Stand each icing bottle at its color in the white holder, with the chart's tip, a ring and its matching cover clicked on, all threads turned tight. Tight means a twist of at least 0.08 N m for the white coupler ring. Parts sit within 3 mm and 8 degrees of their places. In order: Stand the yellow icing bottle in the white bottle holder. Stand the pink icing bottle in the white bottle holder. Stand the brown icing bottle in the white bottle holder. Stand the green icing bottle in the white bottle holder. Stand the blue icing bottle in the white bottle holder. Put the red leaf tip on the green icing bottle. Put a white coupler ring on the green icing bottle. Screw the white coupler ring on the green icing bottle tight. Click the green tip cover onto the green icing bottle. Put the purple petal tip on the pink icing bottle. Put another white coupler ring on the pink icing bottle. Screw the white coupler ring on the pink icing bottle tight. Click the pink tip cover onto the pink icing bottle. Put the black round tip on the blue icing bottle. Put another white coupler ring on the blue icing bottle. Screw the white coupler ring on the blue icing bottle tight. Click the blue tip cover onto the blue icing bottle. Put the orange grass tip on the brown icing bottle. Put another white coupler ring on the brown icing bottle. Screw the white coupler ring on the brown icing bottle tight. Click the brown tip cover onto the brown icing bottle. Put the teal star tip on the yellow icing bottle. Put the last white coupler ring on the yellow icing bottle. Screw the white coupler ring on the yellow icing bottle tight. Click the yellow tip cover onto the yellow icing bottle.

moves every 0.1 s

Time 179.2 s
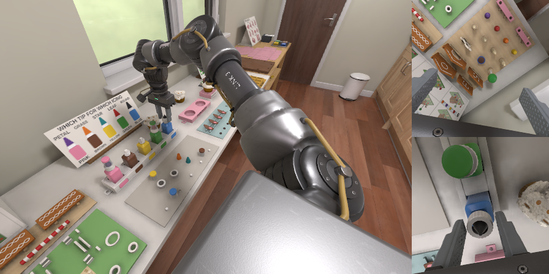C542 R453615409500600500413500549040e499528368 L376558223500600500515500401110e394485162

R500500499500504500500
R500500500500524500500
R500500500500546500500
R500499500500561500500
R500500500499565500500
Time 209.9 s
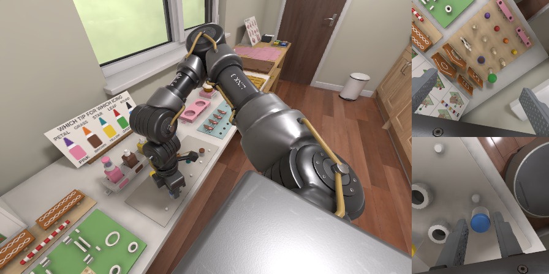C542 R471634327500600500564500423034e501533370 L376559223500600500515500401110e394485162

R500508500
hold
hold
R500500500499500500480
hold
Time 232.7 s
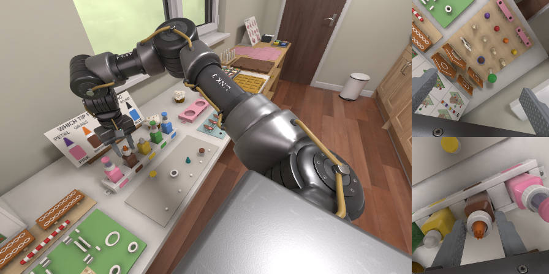C542 R425615359500600500435500424040e484528360 L376558223500600500515500401110e394485162

hold
hold
R500499501500487500500
R500499501500463500500e499491496
R500500500500443500500
R500500499499434500500e499485493
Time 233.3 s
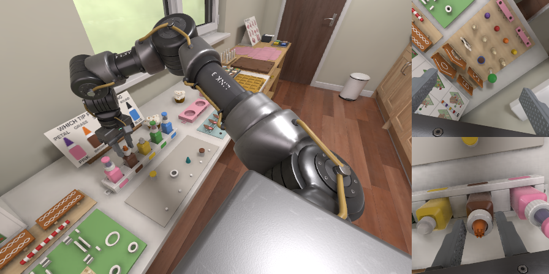C542 R425615359500600500460500408040e484526358 L376558223500600500515500401110e394485162

R500500500500432500500
R501499500500433500500e500493497
R500500500500433500500e501501501
R500500500500433500500
R500501500500433500500e500502501
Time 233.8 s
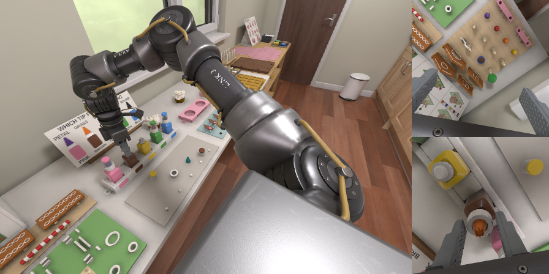C542 R425615359500600500571500430040e483523357 L376558223500600500515500401110e394485162

R500499500500433500500
R500500500500433500500e500502501
R500499500500433500500e500502501
R501500500500433500500
R500500500500432500500e500500500
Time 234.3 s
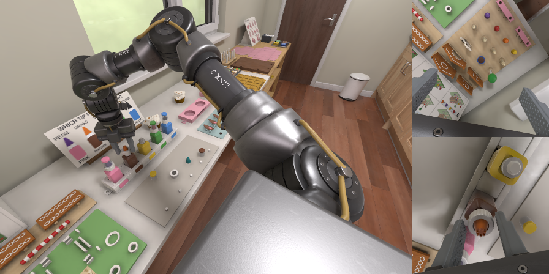C542 R425615359500600500595500531040e483523357 L376558223500600500515500401110e394485162

R500500500500433500500
R500500499500433500500e501501501
R500500500500433500500e501501501
R500500500500432500500
R500500501500432500500e500501500
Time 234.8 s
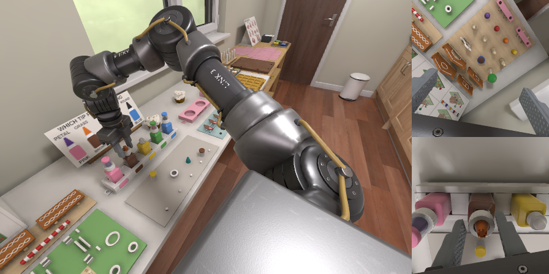C542 R425616359500600500515500599040e483523357 L376558223500600500515500401110e394485162

R500499500500433500500
R500500499500433500500e501503502
R500500500500433500500e501500501
R500500500499446500486e501505503
R500500501500469500500
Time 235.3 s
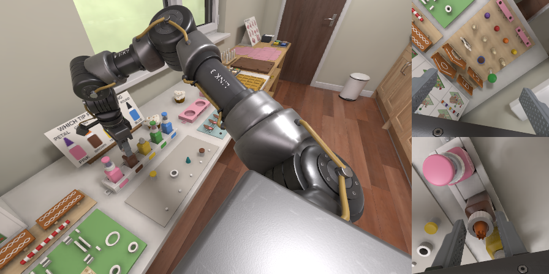C542 R425615359500600500421500561040e483523357 L376558223500600500515500401110e394485162

hold
hold
R501499500500500500500
hold
R500500500
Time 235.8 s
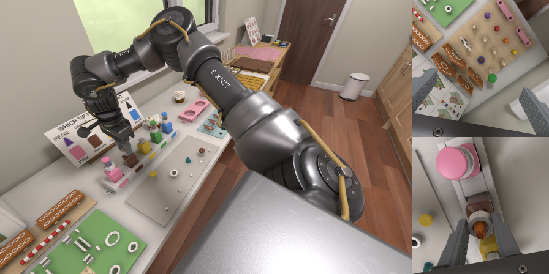C542 R425615359500600500416500554031e484524358 L376558223500600500515500401110e394485162

R500500500500500500494
R500500499500513500500
R500500500500536500500
R500500500500556500500
R501500500499565500500
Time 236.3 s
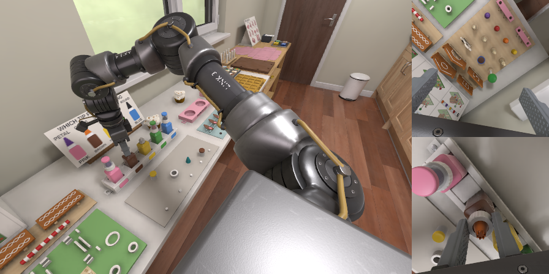C542 R425615359500600500452500588031e484526359 L376558223500600500515500401110e394485162

R501500499500566500500e501506503
R501500499500567500500
R500500499500567500500e499499499
R500500499499567500500e500501500
R500500499499567500500e499497498
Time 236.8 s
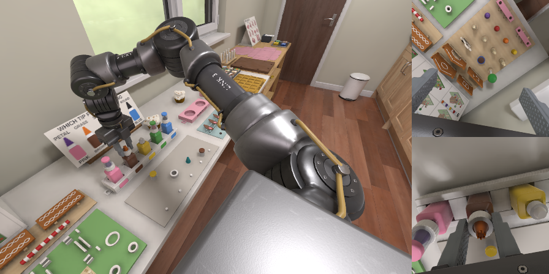C542 R425615359500600500556500583031e484528360 L376558223500600500515500401110e394485162

R500500499499566500500e500499500
R500500499500566500500e500499500
R500500499500567500500e501501501
R500500500500568500500e500501500
R499500500500567500500e500501500
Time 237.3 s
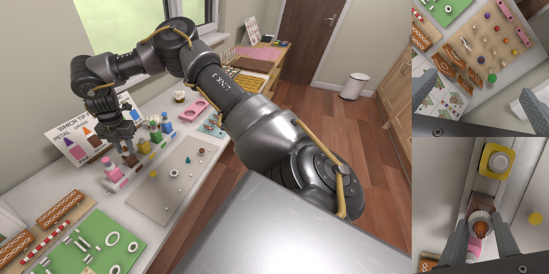C542 R425616359500600500599500489031e484528360 L376558223500600500515500401110e394485162

R499500500500567500500e500500500
R500500499500567500500e500499500
R500500500500567500500e502500501
R500500500500567500500e501500500
R500500500500567500500e501502501
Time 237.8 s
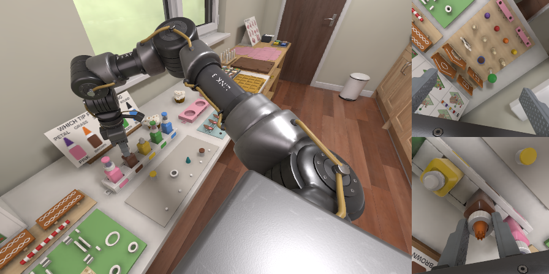C542 R425616359500600500537500407031e484528360 L376558223500600500515500401110e394485162

R500500500500567500500e501499500
R500500500500567500500e501501501
R500500500500567500500e500500500
R500500499500555500500
R500500499500532500500e500500500
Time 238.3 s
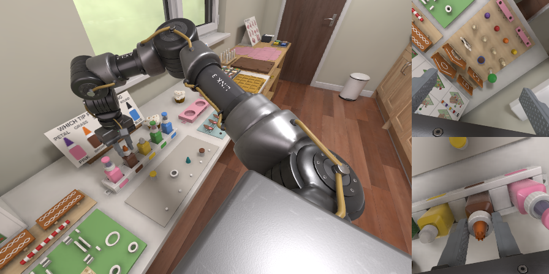C542 R425616359500600500446500416031e484529360 L376558223500600500515500401110e394485162

hold
hold
hold
R500500500
R500500500499500500510
R500500500500500500509
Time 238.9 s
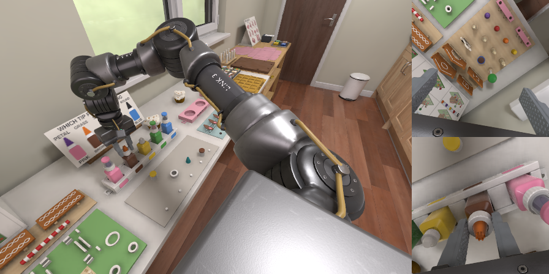C542 R425616359500600500438500421035e484528360 L376558223500600500515500401110e394485162

hold
hold
R500499500500496500500
R500499500499475500500
R500500500499453500500e500490496
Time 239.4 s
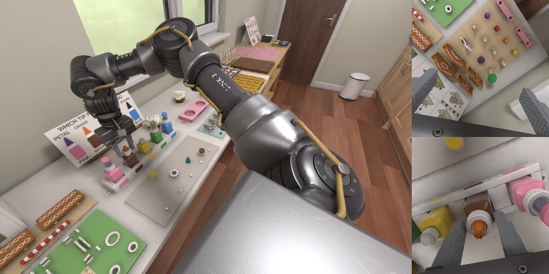C542 R425616359500600500446500416040e484528359 L376558223500600500515500401110e394485162

R500500500500437500500
R501500500500433500500
R501499500500433500500
R501500500500434500500e500495498
R500500500500433500500e500500500
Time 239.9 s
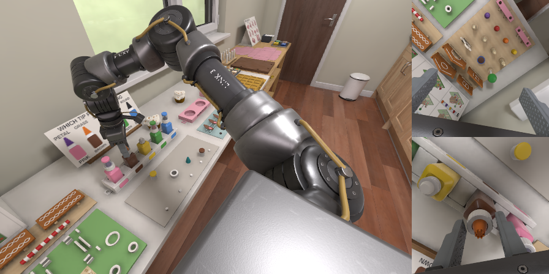C542 R425616359500600500547500411040e483523357 L376558223500600500515500401110e394485162

R500500500500433500500e500503501
R500500500500433500500
R500500500500433500500e501501501
R500500500500433500500
R500500500500434500500e501502502
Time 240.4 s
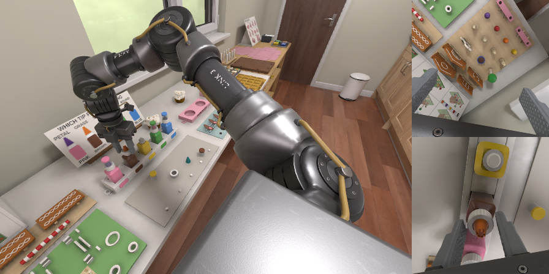C542 R425616359500600500600500501040e483524357 L376558223500600500515500401110e394485162

R500500500500433500500
R500500500500433500500e501501501
R500500500500433500500e501502501
R500499500500434500500
R500500500500433500500e500500500
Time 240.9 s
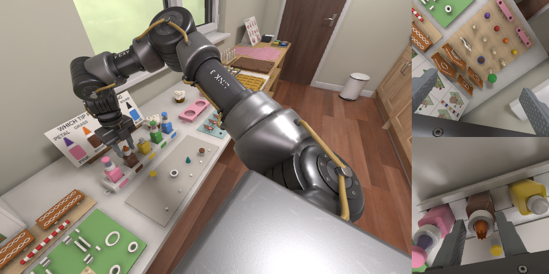C542 R425616359500600500546500589040e483523357 L376558223500600500515500401110e394485162

R500499500500433500500e500500500
R500500499499433500500e501503502
R500500500500433500500e501501501
R500500500500433500500
R500500500500437500486e501501501
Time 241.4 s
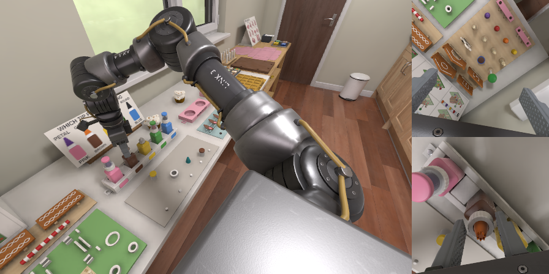C542 R425616359500600500441500581040e483523357 L376558223500600500515500401110e394485162

R500499500500458500500
R500500500500481500500
hold
R500500500500504500500
R500501500500524500494
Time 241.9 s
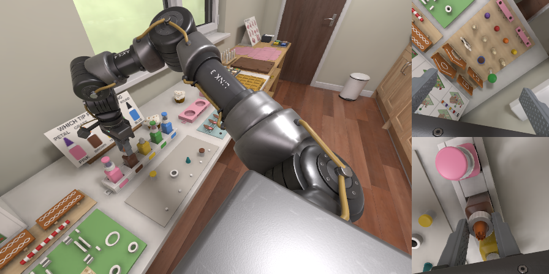C542 R425616359500600500416500555031e483524357 L376558223500600500515500401110e394485162

R500501500500547500500
R501501500500563500500
R501501500500566500500
R501501500499567500500e501506503
R501501500499567500500e499501500
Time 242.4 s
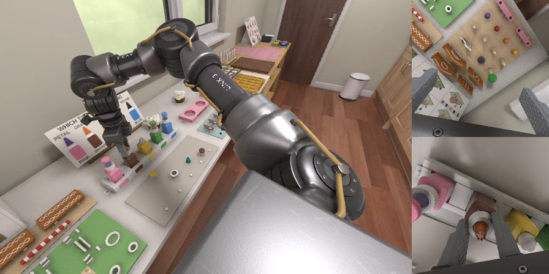C542 R425616359500600500482500598031e484529360 L376558223500600500515500401110e394485162

R501501499500567500500e499499499
R501501499500566499500e499500499
R500501499499566500500e499501500
R500501499499567500500e499499499
R500501499500567500500
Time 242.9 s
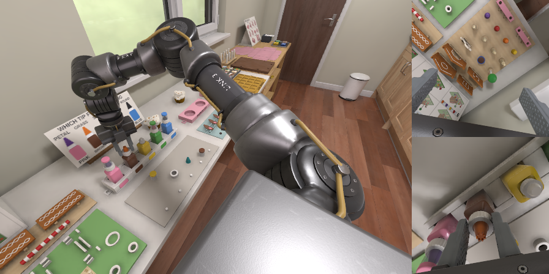C542 R425616359500600500586500552031e484528360 L376558223500600500515500401110e394485162

R500501499500567500500e499499499
R500501499500567500500
R500501499500567500500e500500500
R500501500500567500500e500503501
R500501500499568500500e500498499
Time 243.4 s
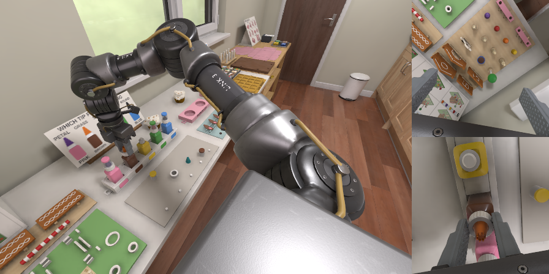C542 R425616359500600500586500448031e484529360 L376558223500600500515500401110e394485162

R499501500499567500500
R499501499500567500500e501499500
R500501499500566500500e500502501
R500501499500567500500e499498499
R500501500499567500500e500503501
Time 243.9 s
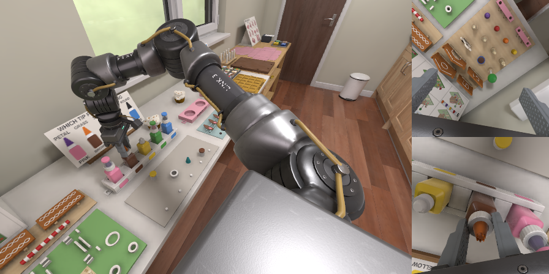C542 R425616359500600501505501400031e484529360 L376558223500600500515500401110e394485162

R500501500499564500500e499499499
R500501500499544500500
R500501500500520500500
hold
hold
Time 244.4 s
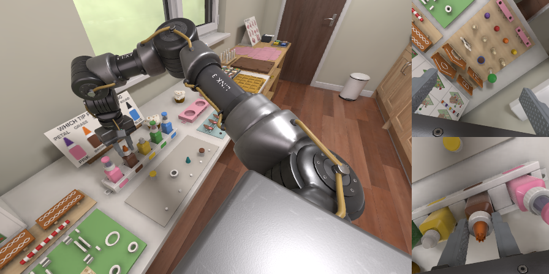C542 R425616359500600500438500421031e484529360 L376558223500600500515500401110e394485162

R500501500500500500510
R500501500500500500509
hold
R499500500
R499499500500495500500
R500499500500475500500
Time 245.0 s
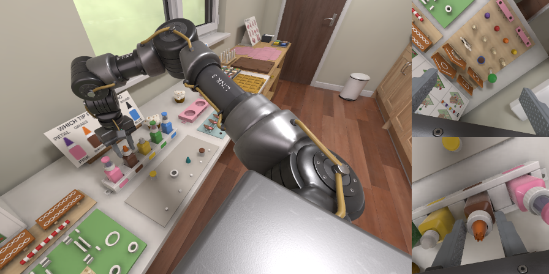C542 R425616359500600500439500421040e484529360 L376558223500600500515500401110e394485162

R500500500500453500500e499488495
R501500500500438500500
R500500499500434500500
R501499500500432500500e500495498
R500500500500433500500
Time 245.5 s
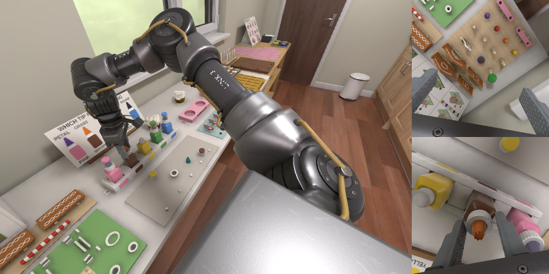C542 R425617359500600500527500404040e483524358 L376558223500600500515500401110e394485162

R500500501500433500500e501499500
R500500500500433500500e500500500
R500500500500433500500
R500500500500433500500e501501501
R500499500500433500500
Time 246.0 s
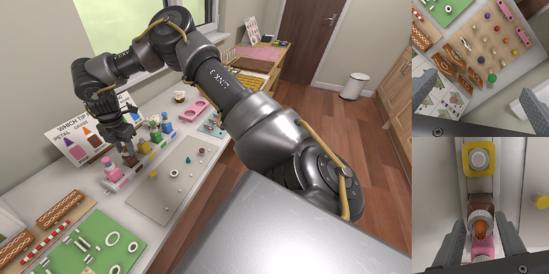C542 R425617359500600500598500480040e483523357 L376558223500600500515500401110e394485162

R500500500500433500500e501502501
R500500500500433500500e500501500
R500500500500433500500e501502501
R500499500500433500500e501500501
R501500500500433500500
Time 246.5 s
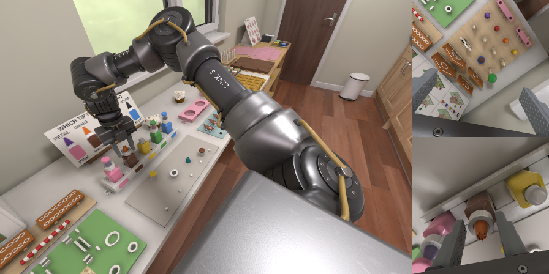C542 R425616359500600500562500578040e483524357 L376558223500600500515500401110e394485162

R501500500500433500500e501500501
R500500500500432500500
R500500500500432500500e501502501
R500500500500432500500e500502501
R500500499500433500500
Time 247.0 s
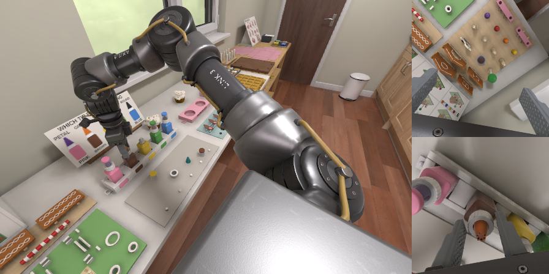C542 R425616359500600500469500595040e483524357 L376558223500600500515500401110e394485162

R500499500500433500500e500501501
R500500500500433500500
R500500500499436500485
R500500501500457500500
R500499500500481500500
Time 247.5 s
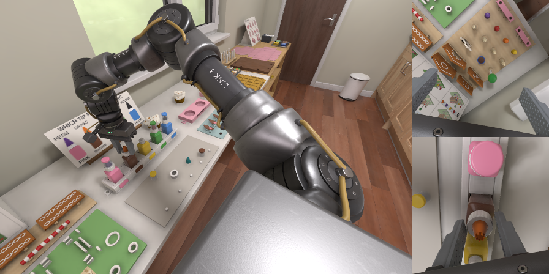C542 R425617359500600500402500519039e483522356 L376559223500600500515500401110e394485162

R500500499500496500500
R500500500500503500500
R500500500500523500500
R500500500500544500500
R500500499500558500500
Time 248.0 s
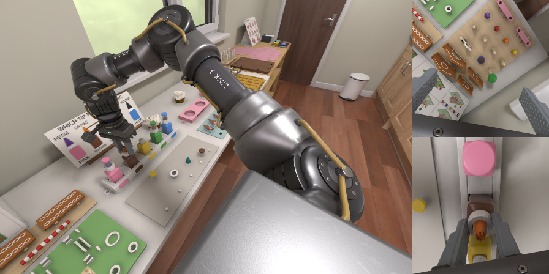C542 R425617359500600500407500536031e483524357 L376559223500600500515500401110e394485162

R500500499500562500500
R500500500500562500500
R500500500500562501500
R500500500500562501500e502505503
R500500499500562500500
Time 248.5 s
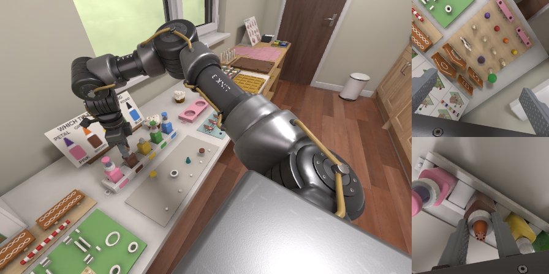C542 R425617359500600500471500596031e484529360 L376559223500600500515500401110e394485162

R500500499499562500500e500498499
R500500499500562500500
R500500499500562500500e501499500
R500500499500562500500e500501500
R500500499499562500500e500497499
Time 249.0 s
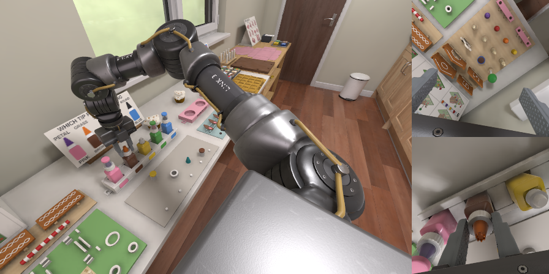C542 R425617359500600501573499568031e484529360 L376558223500600500515500401110e394485162

R500500499499562500500
R500500499500562500500e500500500
R500500499500563500500e501501501
R500500499500562500500e500498499
R500500500500562501500e501500501
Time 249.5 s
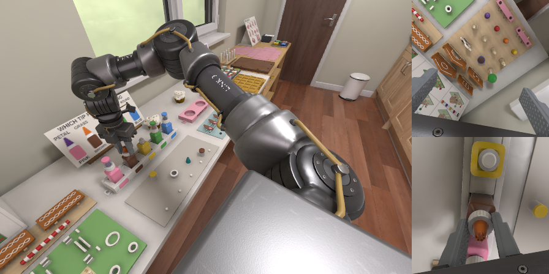C542 R425617359500600500599500484031e484529360 L376559223500600500515500401110e394485162

R500500500500562500500e501499500
R500500500500561500500e502500501
R500500500500554500500
R500500499500546500500e500498499
R500500499500540500500
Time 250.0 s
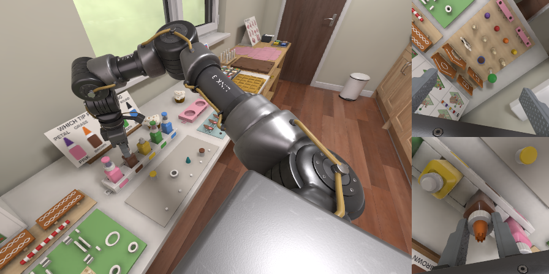C542 R425617359500600500544500410031e484529360 L376558223500600500515500401110e394485162

R500500499500539500500
R500500500500539500500e500500500
R501500500499537500500
R501500499500525500500e500496499
R501500499500512500500
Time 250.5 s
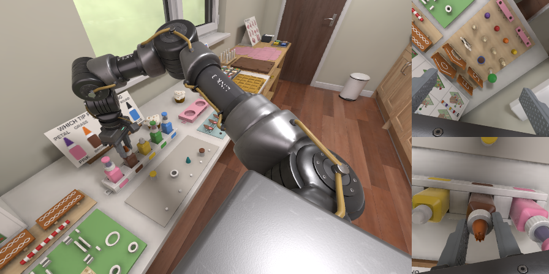C542 R425617359500600500485500401032e484529360 L376558223500600500515500401110e394485162

hold
hold
hold
R501500499500499500500
R501500499500497500500
R501500499500495500500
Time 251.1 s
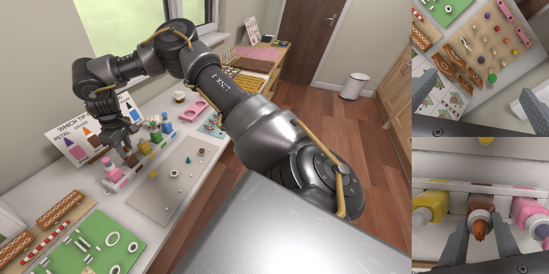C542 R425617359500600501482501402031e484529360 L376559223500600500515500401110e394485162

R500500499499495500510
hold
hold
hold
R500498500
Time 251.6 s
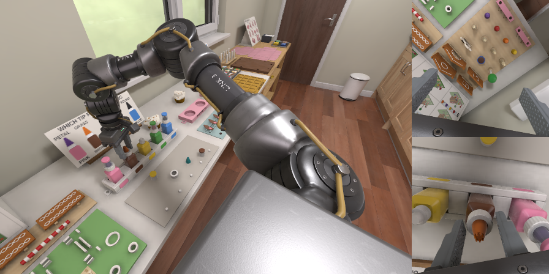C542 R425617359500600500486500401041e484529360 L376559223500600500515500401110e394485162

R501490500
R501479501
R502464501
R507456501500500500493e510465491
R524466506e525468501
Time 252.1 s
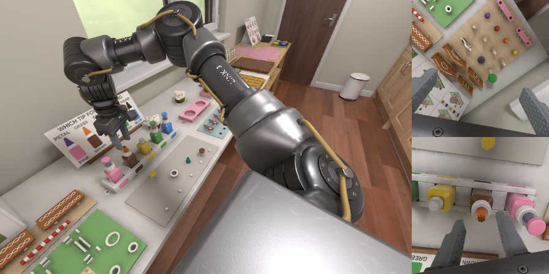C542 R427604359500600500486500401041e486521358 L376559223500600500515500401110e394485162

R544486510e543481515
R558507515500501499500e552500527
R561518516e554508527
R561524516e554513525
R559524514500501500500e555514522
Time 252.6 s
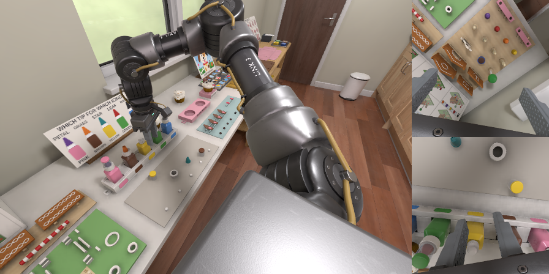C542 R453608365500600500485500401034e509519367 L376558223500600500515500401110e394485162

R559522514
R559522514
R561523515
R560523515
R557522514
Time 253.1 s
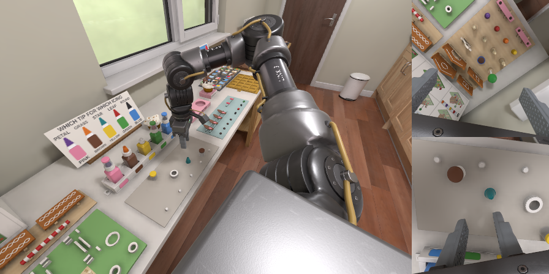C542 R481619372500600500484500401034e536528375 L376559223500600500515500401110e393485162

R550520512500501500500e548519501
R537517509e534513499
R524514506
R510508503
R503504501500500499500
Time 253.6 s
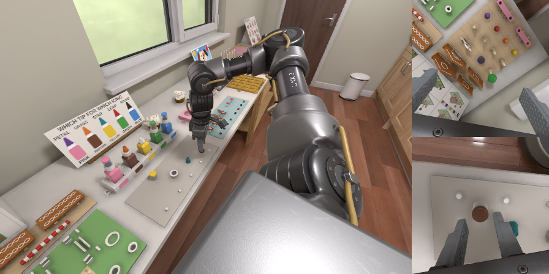C542 R495626376500600500483500401034e551534375 L376558223500600500515500401110e394485162

hold
hold
hold
R500505500
R500512500
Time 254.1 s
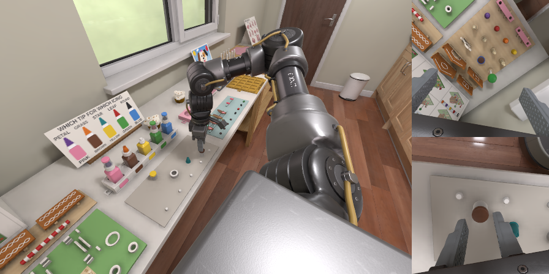C542 R495626376500600500483500401034e551535375 L376558223500600500515500401110e394485162

R500519500
R500521500e500517504
R500518500
R501514500
R500508500
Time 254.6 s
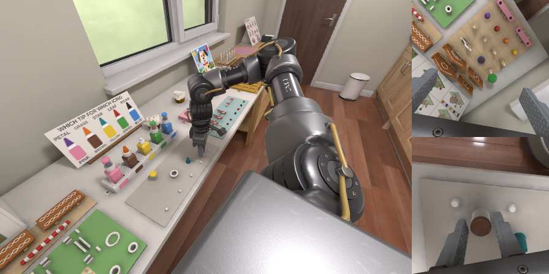C542 R495636376500600500483500401034e550541376 L376559223500600500515500401110e393485162

R500503499
hold
R500500500500500500480
R500500500
hold
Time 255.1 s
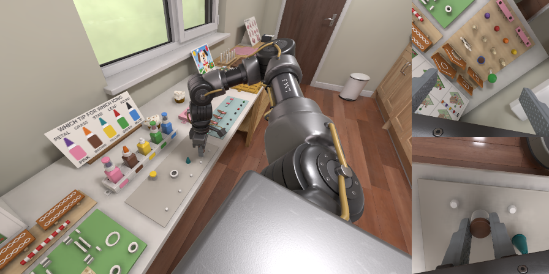C542 R495636376500600500483500401024e549541377 L376559223500600500515500401110e393485162

hold
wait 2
R500489500500499500500
R497478499500498500500
R482469495500495500500
R465468491500491500500
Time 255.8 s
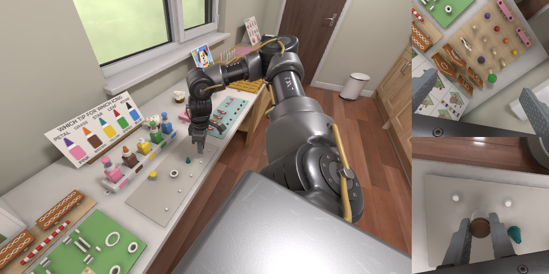C542 R493629375500600500486500401024e549538376 L376559223500600500515500401110e393485162

R449469487500489500500
R440470485500488500500e443473495
R436472484500488500500e438473491
R435472484500488500500e438475487
R436472484500488500500e440479484
